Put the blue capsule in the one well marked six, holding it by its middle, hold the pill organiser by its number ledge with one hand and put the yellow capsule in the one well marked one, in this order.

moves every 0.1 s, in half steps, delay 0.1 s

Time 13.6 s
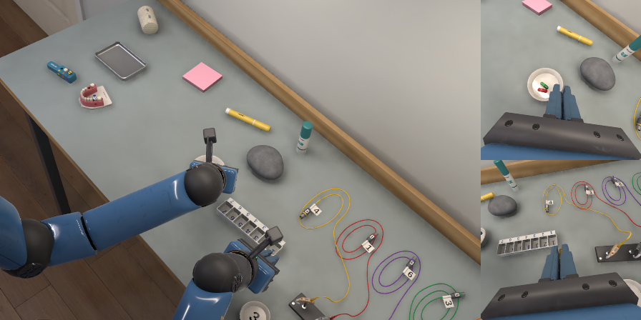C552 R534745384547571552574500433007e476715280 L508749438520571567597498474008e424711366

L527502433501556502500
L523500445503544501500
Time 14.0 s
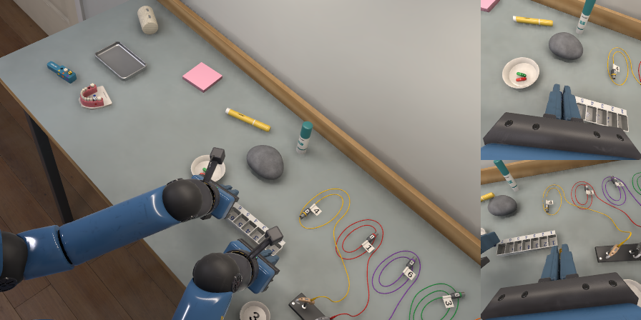C552 R534745384547571552574500433007e476715280 L514749424543571555579500439008e415713361

hold
L500500500
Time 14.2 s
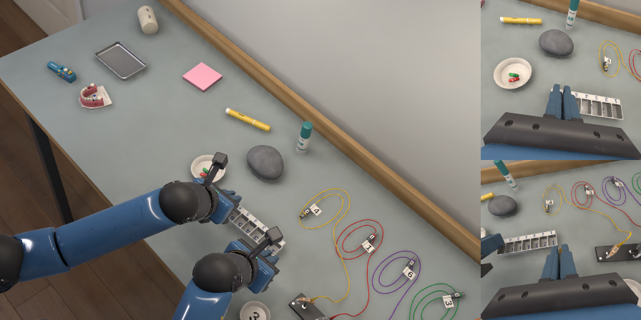C552 R534745384547571552574500433007e476715280 L516749421547571552574500433008e414714360

hold
hold
L505506488
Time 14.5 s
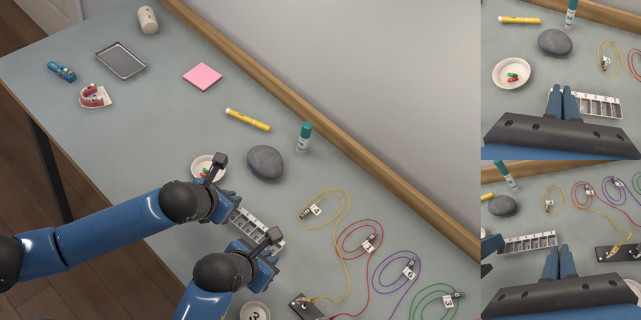C552 R534745384547571552574500433007e476715280 L516749421547571552574500432008e414714360

L510514478
L507514483
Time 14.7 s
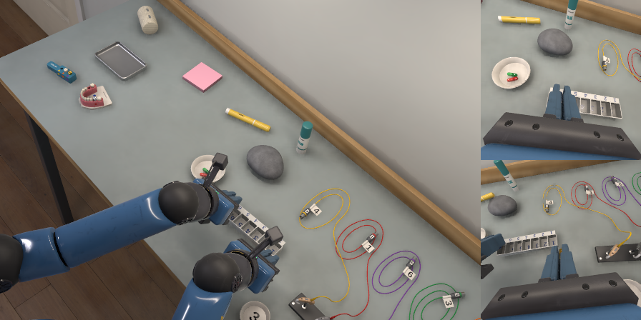C552 R534745384547571552574500433007e476715280 L516750420547571552574500433008e414714360

L503512495
L500510500
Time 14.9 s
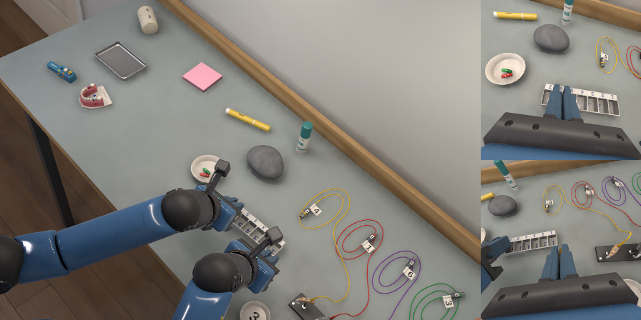C552 R534745384547571552574500433007e476715280 L517751418547571552574500433008e414714360

L500504500500498500504
hold
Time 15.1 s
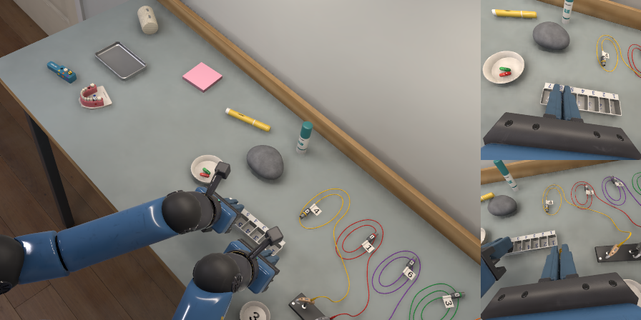C552 R534745384547571552574500433007e476715280 L517752418547571552574500433008e414714360

hold
hold
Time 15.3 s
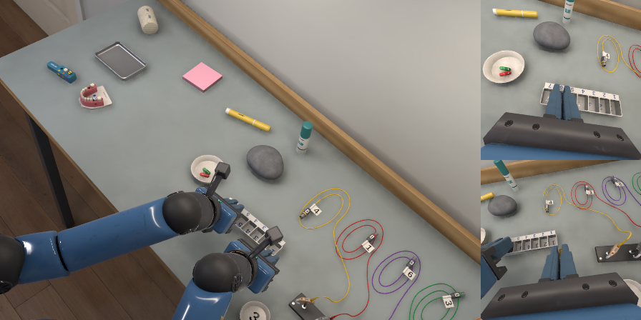C552 R534745384547571552574500433007e476715280 L517753418547571552574500433008e414714360

hold
hold
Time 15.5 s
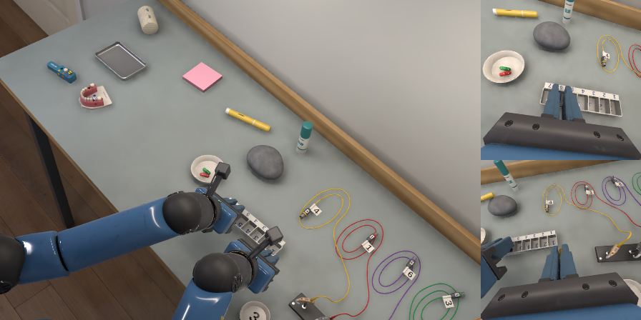C552 R534745384547571552574500433007e476715280 L517753418547571552574500433012e414714360

hold
hold
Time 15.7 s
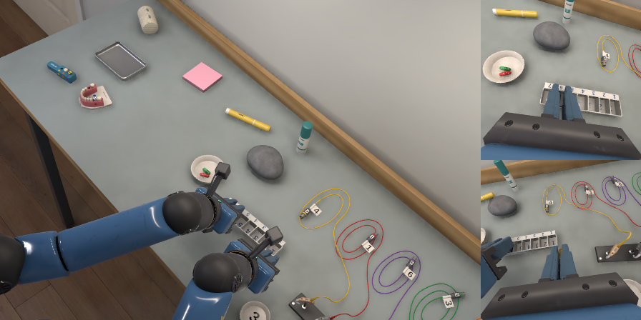C552 R534745384547571552574500433007e476715280 L517753418547571552574500433012e414714360

L500492500496498499500
L500484500489492499510
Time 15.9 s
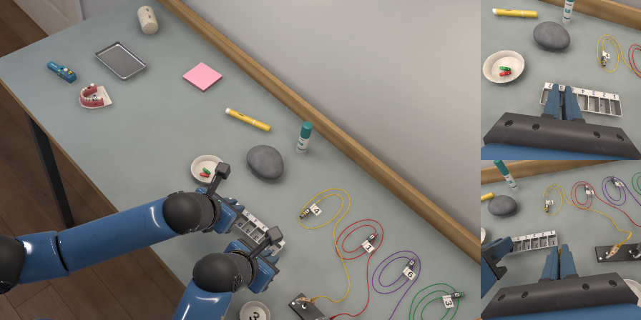C552 R534745384547571552574500433007e476715280 L517752418547571552575500433012e414714360

L502484499477480499500
L504490499462468499500
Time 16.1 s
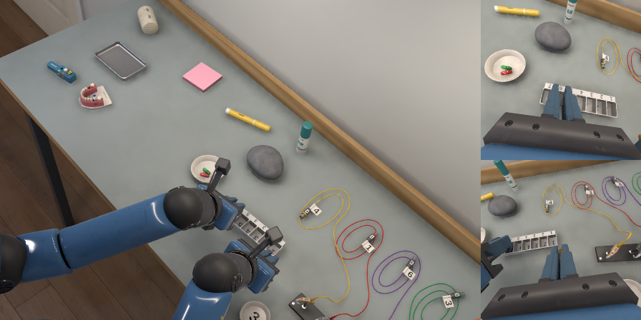C552 R534745384547571552574500433007e476715280 L517750418545574550577496437012e415713360

L508494498454460500500
L509496495449458499500
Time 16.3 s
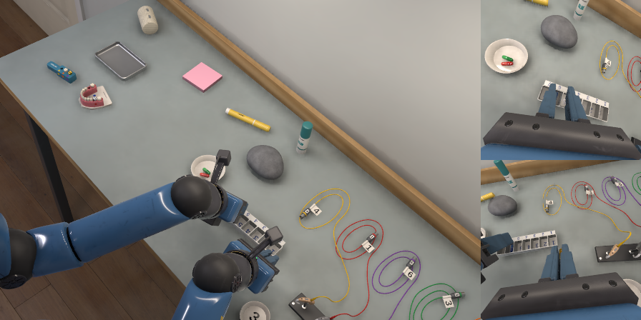C552 R534745384547571552574500433007e476715280 L518750418539581543585486450022e420712362

L509496495447456498500
L509498495447456498500
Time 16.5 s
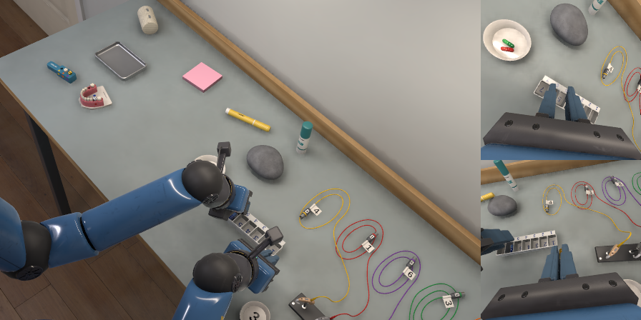C552 R534745384547571552574500433007e476715280 L519749417534588533592477468022e425711365

L509498495448456500500
L509500495448456500500
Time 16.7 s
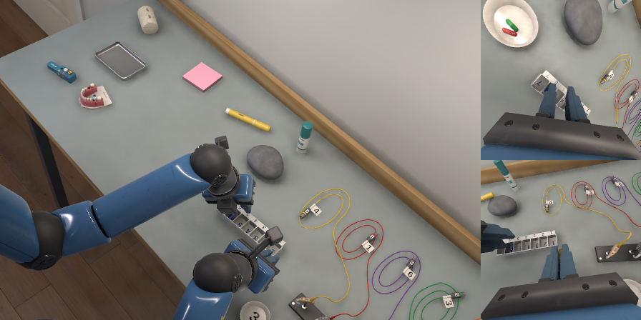C552 R534745384547571552574500433007e476715280 L520749417530593519595472489022e430709369

L511500495449456497500
L509500495449456497500
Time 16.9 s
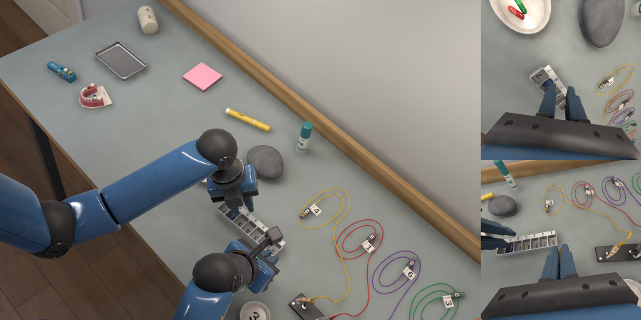C552 R534745384547571552574500433007e476715280 L521749416529596506595471512022e435706373

L509500495447456498500
L509500495447458498500
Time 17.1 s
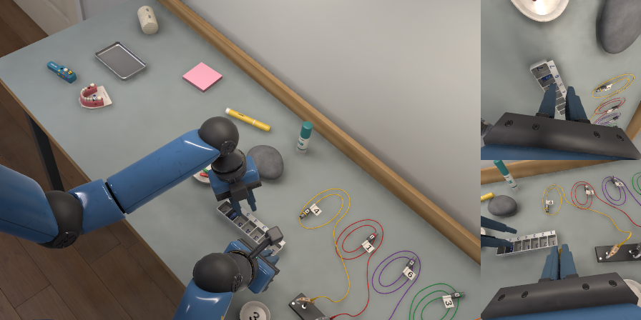C552 R534745384547571552574500433007e476715280 L522749416530595492591474533022e437704377

L509500495449458497500
L509500495451458498500
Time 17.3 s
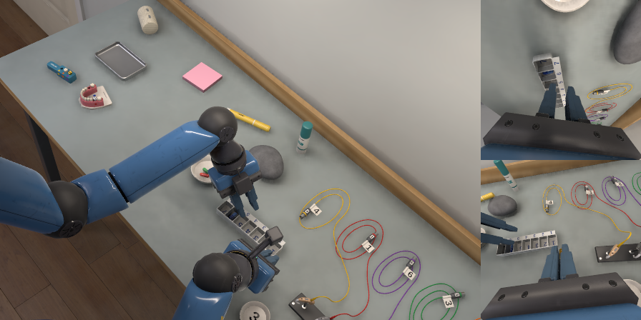C552 R534745384547571552574500433007e476715280 L523750415533592478584482552022e438702381

L510498497458464499500
L506498498468472498500
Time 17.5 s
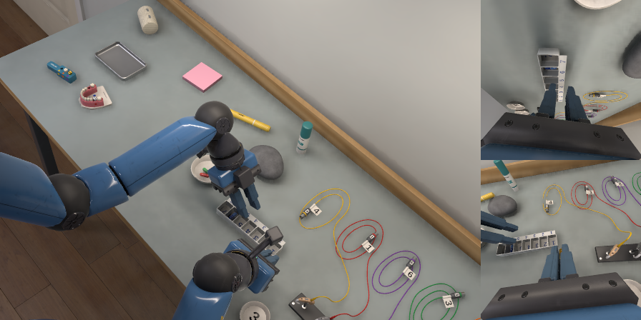C552 R534745384547571552574500433007e476715280 L524750415538586467574492567022e439701384

L502498499483486499500
L499500498494496500500
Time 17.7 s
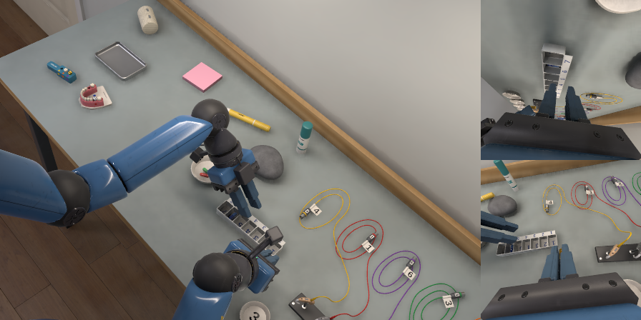C552 R534745384547571552574500433007e476715280 L525750414542582462568499574022e438701386

hold
hold
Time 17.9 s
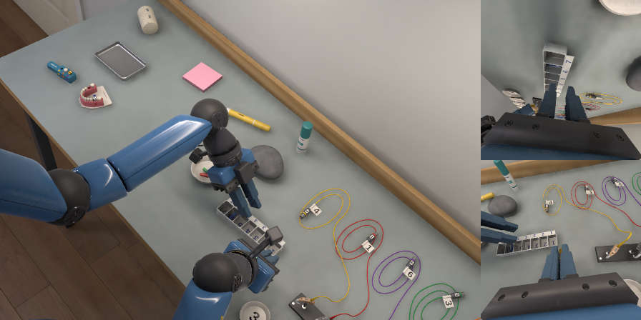C552 R534745384547571552574500433007e476715280 L525749414543582461567500574022e438701386

hold
L500510500
L499522498
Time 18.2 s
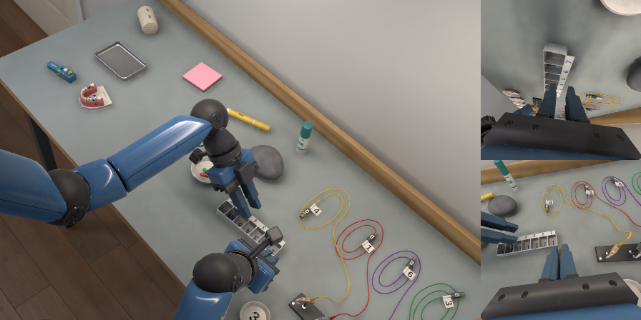C552 R534745384547571552574500433007e476715280 L525750414543582461567500574022e438701386

L501522497
L499516498
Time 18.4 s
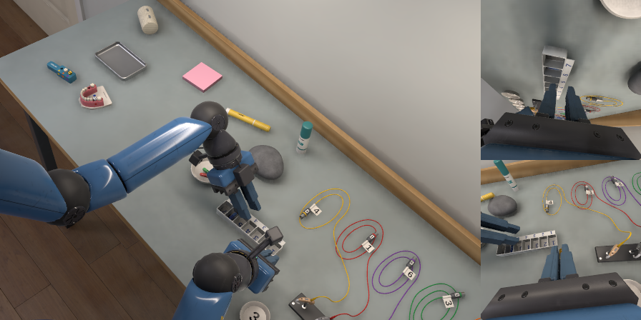C552 R534745384547571552574500433007e476715280 L525752414543582461567500574022e438701386

L500510500
L500508500
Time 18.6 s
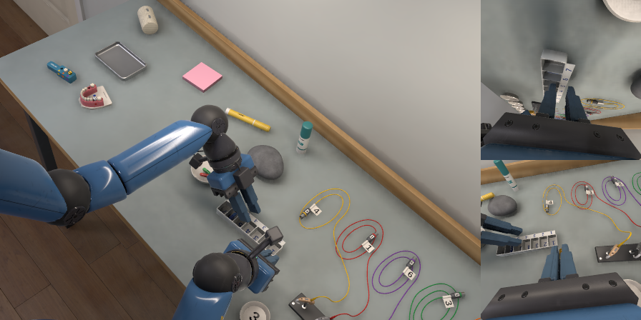C552 R534745384547571552574500433007e476715280 L525754414542582461567500574022e438701386

hold
hold
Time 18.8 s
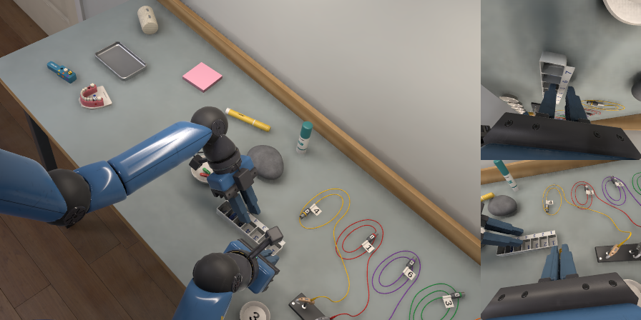C552 R534745384547571552574500433007e476715280 L525755414543582461567500574022e438701386

L500500500500500500496
hold
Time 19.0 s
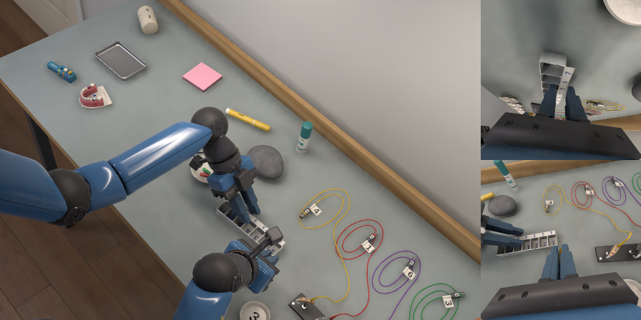C552 R534745384547571552574500433007e476715280 L525755414542582461567500574022e438701386

L500498500500500500496
hold
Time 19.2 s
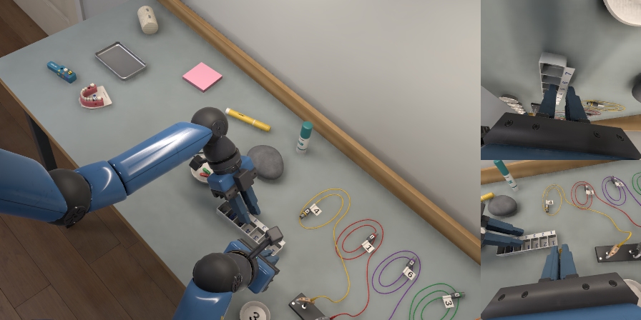C552 R534745384547571552574500433007e476715280 L525755414542582461567500574020e438701386

L500500500500500500496
hold
